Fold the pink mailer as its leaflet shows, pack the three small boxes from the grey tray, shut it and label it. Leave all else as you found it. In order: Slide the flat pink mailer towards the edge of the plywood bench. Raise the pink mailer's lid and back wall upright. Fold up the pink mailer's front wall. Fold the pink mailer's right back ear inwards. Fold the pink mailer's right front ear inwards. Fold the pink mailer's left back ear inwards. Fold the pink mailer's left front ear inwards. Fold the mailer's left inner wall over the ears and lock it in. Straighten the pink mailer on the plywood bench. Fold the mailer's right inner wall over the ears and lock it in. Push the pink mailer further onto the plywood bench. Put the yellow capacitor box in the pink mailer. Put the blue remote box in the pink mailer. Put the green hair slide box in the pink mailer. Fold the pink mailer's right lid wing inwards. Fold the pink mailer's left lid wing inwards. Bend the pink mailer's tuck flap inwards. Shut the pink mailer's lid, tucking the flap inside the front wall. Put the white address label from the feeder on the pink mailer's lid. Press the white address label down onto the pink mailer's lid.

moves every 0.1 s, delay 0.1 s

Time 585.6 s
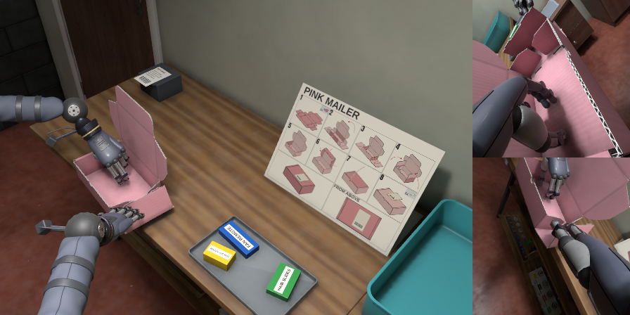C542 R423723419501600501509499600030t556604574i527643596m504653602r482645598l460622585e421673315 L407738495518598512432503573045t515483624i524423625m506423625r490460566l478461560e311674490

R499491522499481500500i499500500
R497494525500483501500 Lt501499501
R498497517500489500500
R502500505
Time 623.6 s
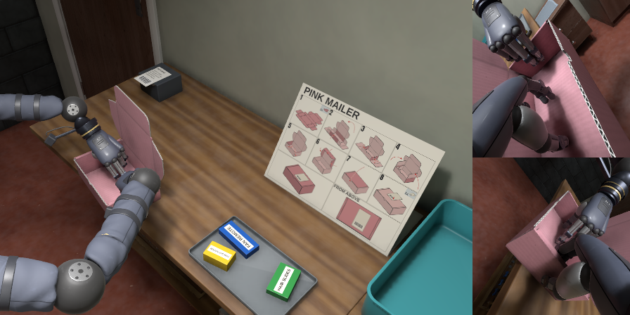C542 R428734465511596525429490569005t516537624i523557624m506555624r490543554l478542551e427677362 L406735495516598513432502573070t515495625i523410626m506410626r491459566l479461559e310672491

R500521498498500501500t495509497 L496465493502502498500t500502500i500499500e486481514
R500525498t501509498i499498499m500498500 L489472483504504496500e474484518
R500525498t501508497 L481482473506507493500e466486520
Rm500499500 L477489466507509491500
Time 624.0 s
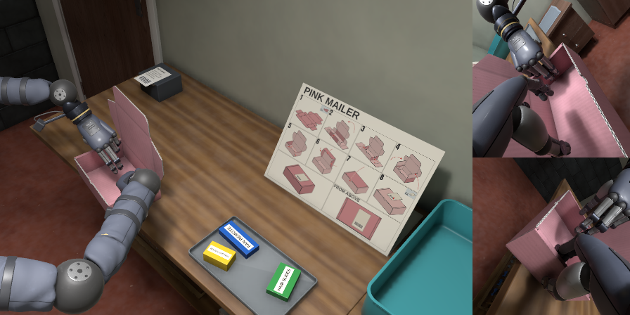C542 R428734465512596526429490570006t515535624i523557624m506555624r490543554l478542551e426678363 L404720491520597516434502575080t515501624i523405625m506406625r491459566l479461559e303663497

R500525497t500509497 L475493461508510491500
Rt500508498i500499500 L475494460508510491500
L482497470505508493500
L494500488502504497500
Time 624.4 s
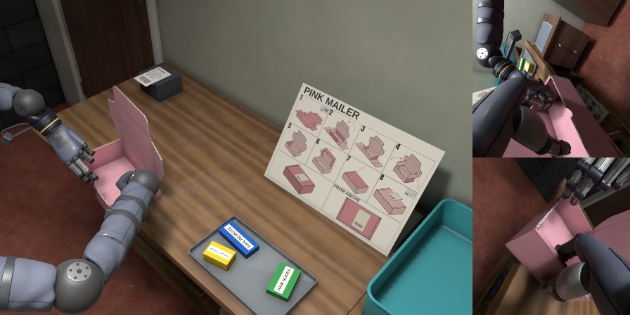C542 R428734466512596527429490570006t516535624i523557624m506555624r490543554l478542551e426678363 L393714475537590524445500583080t515501625i523406625m506406625r491459566l479461559e289659504

hold
L504502502
Rt500508498
R500521497t500504499r500500501 L500504501
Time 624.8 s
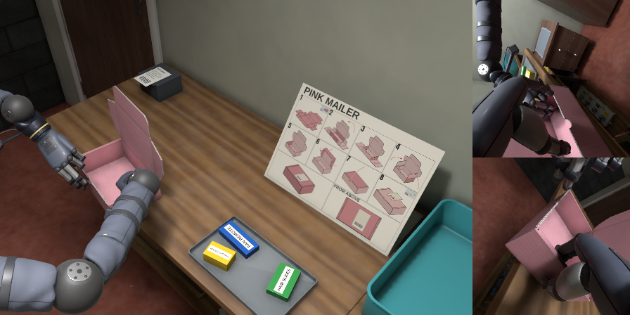C542 R428734466512596526429490570006t516534624i523557625m506555624r490543553l478542551e426678363 L390714471540588525448500585080t515501625i523406625m506406625r491459566l479461559e287659505

R500515497t500499500i500501500m500501500r500500501 L497508500
R500509497t500498500i500502500m500502500r500500501 L495512499
R500503497t500497500i500503500m500503500r500500501 L494512499500501500500
R500501498t500496500i500504500m500504500r500500501 L494511498e495500501
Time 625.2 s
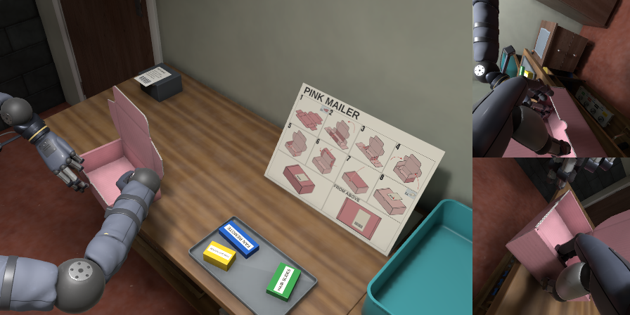C542 R428734465512596525429491569009t516533624i523558625m506556624r490543554l478542551e427678363 L389716471540588525448500585080t515501625i523406625m506406625r491459566l479461559e285660505

R500501499t500491500i500509500m500511500r500499502l500499502 L495511498e498501500
R500501499t500485500i500516501m500518501r500499505l500499503 L498511499
Ri501515501m500516501r500497508l501498506 L499512500
Rm500510501r500498507l501499503 L500511501
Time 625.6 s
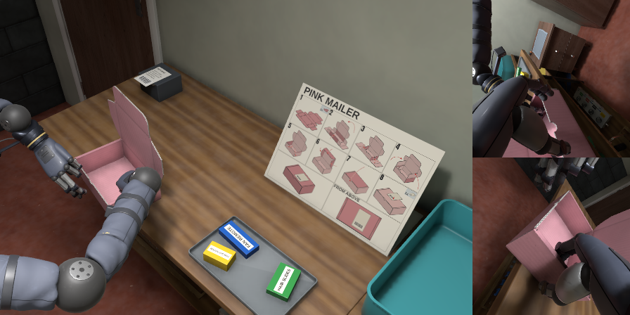C542 R428734465511597524429491570028t515524624i523567625m506567624r490542556l478541552e427677363 L387721470540588524448500586080t515501625i523406625m506406625r491459566l479461559e284661505

Rr500497507 L501511501
R500496500r500498507l500500502 L501511501
R500485500m500501500r500500507 L501511501
R500475500 L501511501
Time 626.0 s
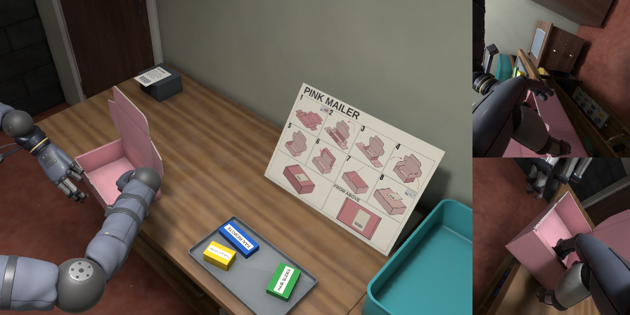C542 R428733465511596524429491570045t515517624i524577626m506577625r490539562l478540556e427677362 L387725470540588524448500586080t515501625i523406625m506406625r491459566l479461559e284664504

R500471500r500501501l500500502 L501510500
R499471500r500501499 L501508500
R500472500r500501498l501499502e505484500 L502507502
R500477493 L503506503
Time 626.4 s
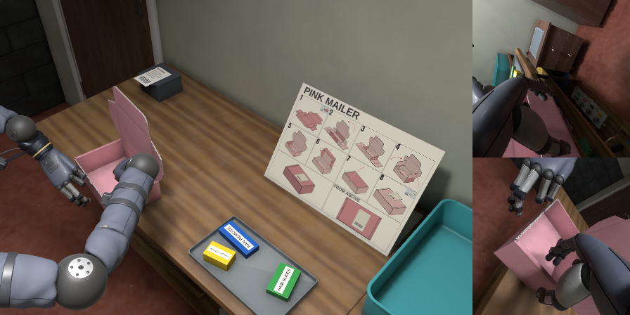C542 R428721465511597524429491570046t515516624i524577626m506577625r490540568l478540559e429672362 L388730471540588524448500586080t515501625i523406625m506406625r491459566l479461559e285666504

R500483481r500500499 L504504502
R500488472 L504502502
R500489470 L503501502
R500492479 L502501502
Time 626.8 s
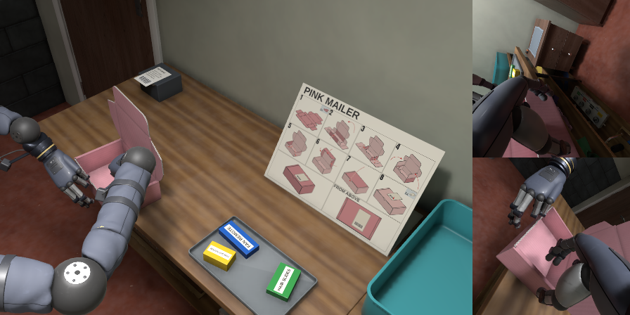C542 R428714460511597524429491570046t515516624i524577626m506577625r490540566l479539560e431667354 L389732472540588524448500586080t515501625i523406625m506406625r491459566l479461559e286668503

R500497492
hold
hold
R500500500
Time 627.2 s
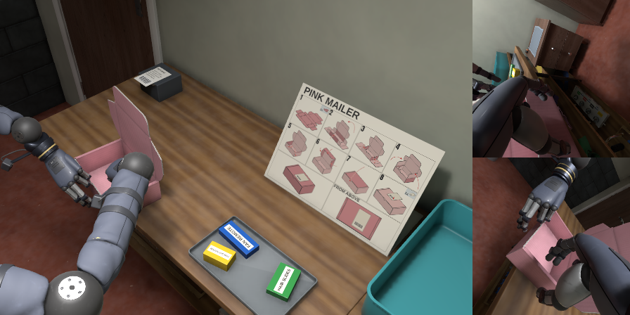C542 R428711452511597524429491570046t515516624i524577626m506577625r490540566l479539560e431666349 L390732472540588524448500586080t515501625i523406625m506406625r491459566l479461559e287668503

hold
R499499499
R499499499 L500500500
R499499499
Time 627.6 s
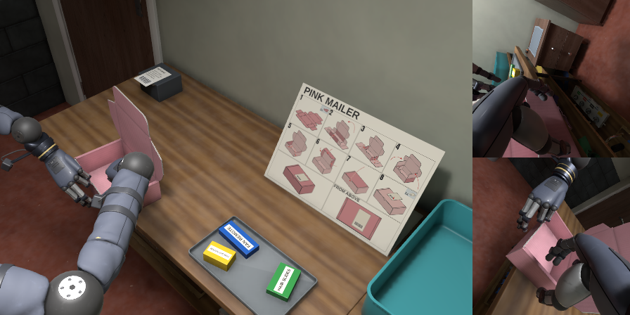C542 R428711452510597524429491570046t515516624i524577626m506577625r490540566l479539560e431666349 L390732472540588524448500586080t515501625i523406625m506406625r491459566l479461559e287668503

hold
hold
hold
R503499488498506502500 L503500502
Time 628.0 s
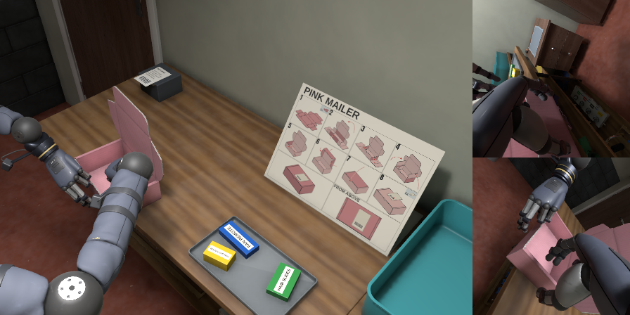C542 R428711452511597524429491570046t515516624i524577626m506577625r490540566l479539560e431666348 L390732472540588524448500586080t515501625i523406625m506406625r491459566l479461559e287668503

R506499476496512504500 L507500504500499500500
R507499471495515505500 L511500508500497500500
R507498471494515505500 L514500512500495500500
R507498472494515504500 L515500515500494500500e511498497
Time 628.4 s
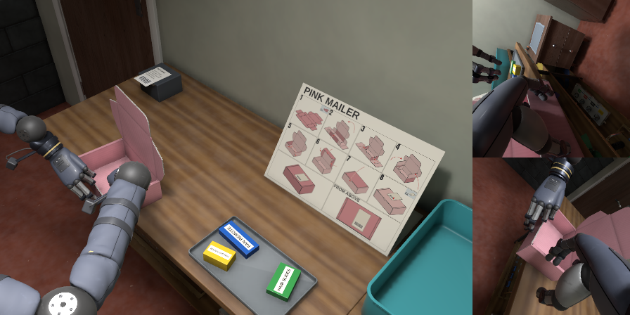C542 R430710442509598516443492581046t515516624i524577626m506577625r490540566l479539560e430664340 L393732475539588525446500584080t515501625i523406625m507406625r491459566l479461559e289669502

R507499473494515504500 L515500515500494500500e512497497
R507499472495515505500 L516499515500494500500e512499496
R508498471495515505500 L516500514500494500500e511499496
R508498471494515504500 L515500515500494500500
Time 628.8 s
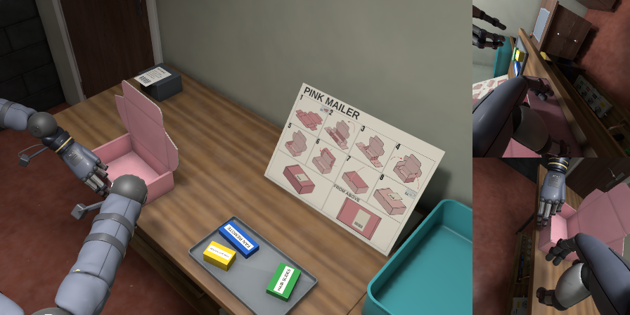C542 R433710431505600508460495592046t515516624i524577626m506577625r490540566l479539560e429660329 L399732481537589528439500580080t515501625i523406625m507405625r491459566l479461559e294668501

R507498474495514504500 L513499513500495500500
R504499484497508503500 L501494501
L487489489500498500500
L474485490496492500500
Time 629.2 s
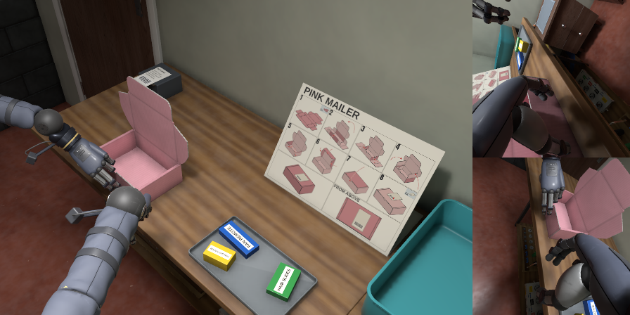C542 R436709420500600500479500598046t515516624i524577626m506577625r490540566l479539560e426658320 L403731484535589530434500575080t515501625i523406625m506405625r491459566l479461559e297667500

L466484497491485501500
L463483505487480502500
L463484511485477503500
L463485514484475504500
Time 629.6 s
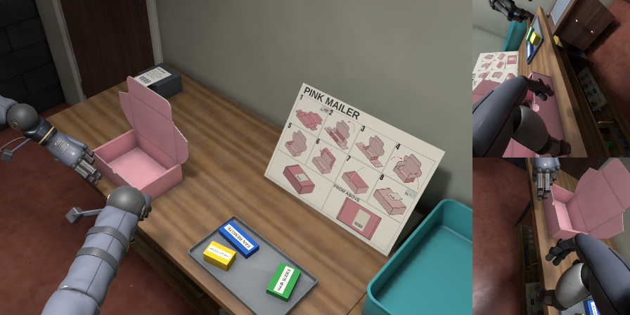C542 R435709420500600500478500598046t515516624i524577626m506577625r490540566l479539560e426658320 L388724484527593525418508557080t515501625i523406625m506405625r491459566l479461559e284662505

L463486514484475504500
L462486515484475503500e458493503
L462486515484475503500
L462485515484475503500
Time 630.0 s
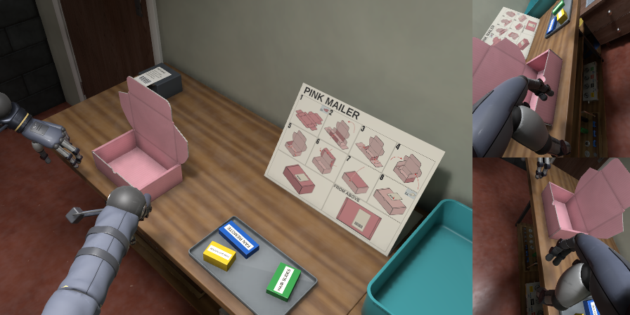C542 R436709420500600500478500598046t515516624i524577626m506577625r490540566l479539560e426658320 L371718490515598510403513520080t515501625i523406625m506405625r491459566l479461559e266661507

L462486514484476503500
L462486514484476503500
L462486515484475504500
L462486515484475504500
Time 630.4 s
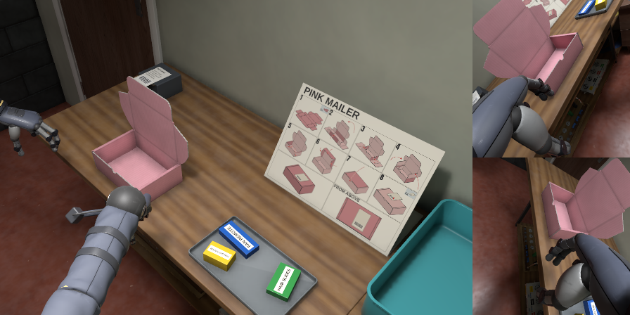C542 R435709420500600500478500598046t515516624i524577626m506577625r490540566l479539560e426657320 L354711495511599490402509480080t515501625i523406625m506405625r491459566l479461559e248658505

L464486513486478503500
L478492508491486502500
L493497503
hold
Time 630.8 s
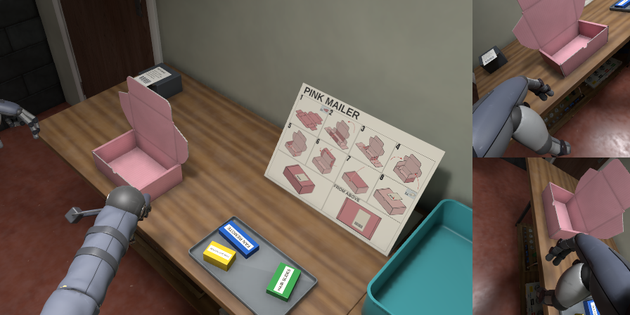C542 R435709420500600500478500598046t515516624i524577626m506577625r490540566l479539560e426657320 L342707499512596477411500454080t515501625i523406625m506405625r491459566l479461559e234655501

hold
hold
hold
hold
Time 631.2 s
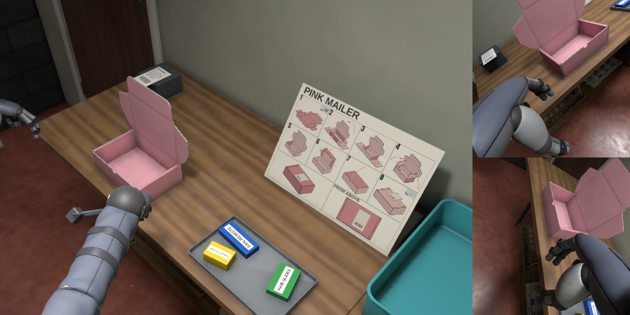C542 R436709420500600500478500598046t515516624i524577626m506577625r490540566l479539560e426657320 L342707499512597477411500454080t515501625i523406625m506405625r491459566l479461559e234655501

L500500501
hold
L499500500
hold
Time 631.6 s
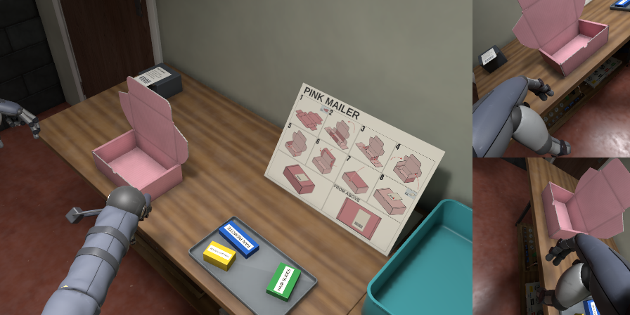C542 R436709420500600500478500598046t515516624i524577626m506577625r490540566l479539560e426657320 L342707500512597477411500454080t515501625i523406625m506405625r491459566l479461559e234655501

hold
hold
Lt500503500i500497501m500498501r499500503l500501501
Lt500507499i499493500m499494500r499499525l501503515
Lt500509499i498492499m498491500r496474551l499491538
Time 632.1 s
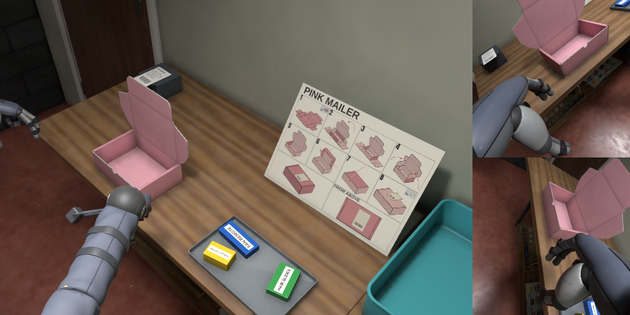C542 R435709420500600500478500598046t515516624i524577626m506577625r490540566l479539560e426657320 L342707499512597477411500454084t515503625i524403626m506404625r490460568l479461560e234655501

Lt500508499i498492499m498491500r496448552l494460547
Lt500505499r497437530l491439530
Lm499497500r501456506l494447507
Lr502481498
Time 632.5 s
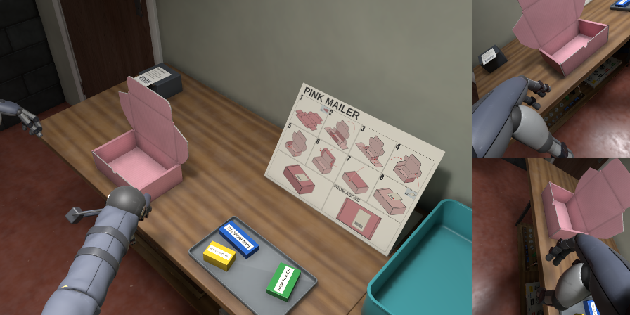C542 R435709420500600500478500598046t515516624i524577626m506577625r490540566l479539560e426657320 L342707499512597477411500454096t515512623i521395624m504395626r486406624l472416610e234655501

Lr501493498l500488494
B504500499
B514500497
Ll500496498 B529500493
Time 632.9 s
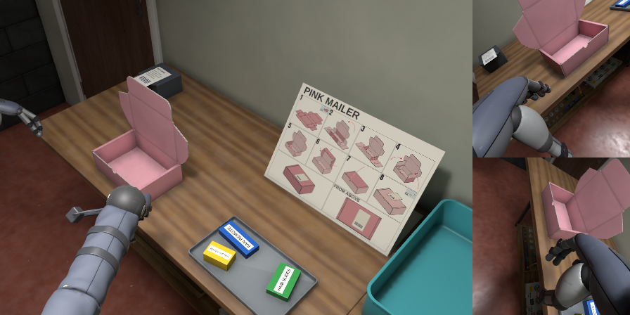C542 R436709421500600500478500598046t515516624i524577626m506577625r490540566l479539560e427657320 L342706500512597477411500454096t515512623i521395625m504394625r488394621l472399604e234655502

B542499489
B552499486
B557499487
B558499488
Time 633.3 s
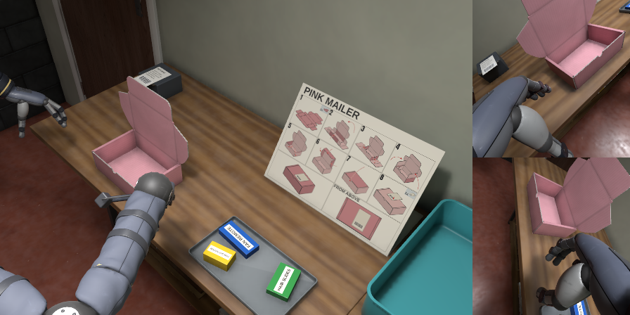C542 R450709431500600500481500598046t515516624i524577626m506577625r490540566l479539560e436657329 L359707513511597477410500456096t515512623i521395625m504394625r488393621l472396602e248655515

B553499488
B545499490
B534499493
B519500497
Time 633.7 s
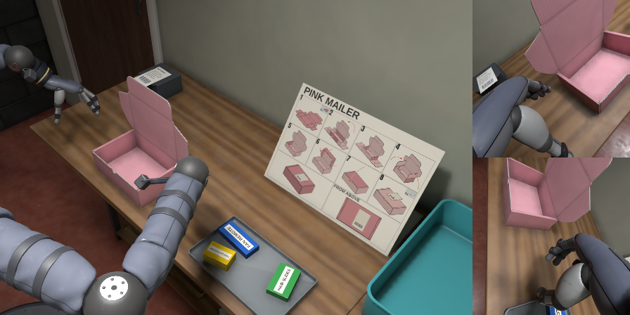C542 R467710442500600500485500599046t515516624i524577626m506577625r490540566l479539560e450657342 L379707528510597476408500460096t515512623i521395625m504394625r488393621l472395602e269655534

hold
hold
hold
hold
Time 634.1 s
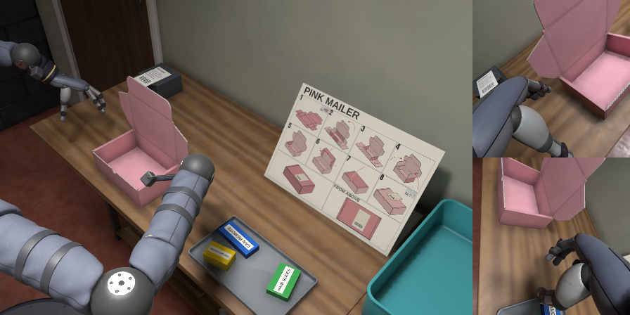C542 R469709443500600500485500599046t515516624i524577626m506577625r490540566l479539560e453657344 L381706529510597476408500460096t515512623i521395625m504394625r488393621l472395602e273655538

hold
hold
hold
hold
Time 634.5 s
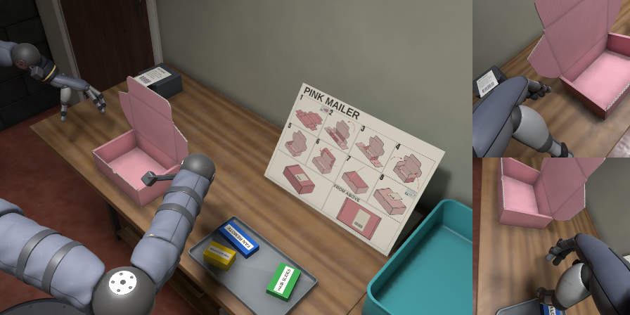C542 R469709444500600500485500599046t515516624i524577626m506577625r490540566l479539560e453657344 L381707529510597476408500460096t515512623i521395625m504394625r488393621l472395602e273655538

hold
hold
R507505492500490500500t500492500i500508500m500508500 Lt500493502i500508501m500507500r500508500l500505503
R514509483500479500500t500484500i500516500m500516500 Lt500489502i500512501m500512500r500513500l500509505
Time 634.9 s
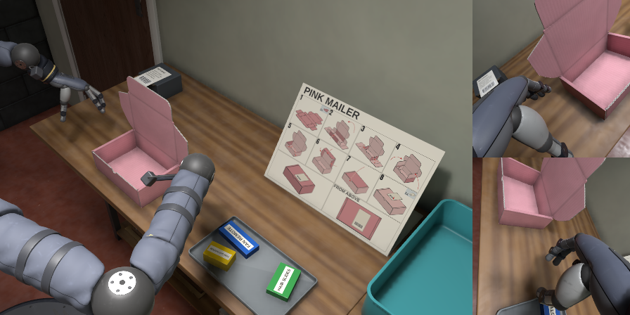C542 R469710443500600500483500598046t515516624i524577626m506578625r490540566l479539560e453657344 L381707529510597476408500460096t515512623i521396625m504394625r488394621l472396602e273655538

R517511480500475500500t500480500i500520500m500519500 Lt500488501m500512500r500512500l500509505
R517512480500475500500 Lt500493500i500505499m500505500r500505500l500504502
R516512480500475500500 Lt500498499i500500499m500504500r500503500l501504502
R516511480500475500500m500502500 Lt500501500i500498500m500501500r500502500l500502501
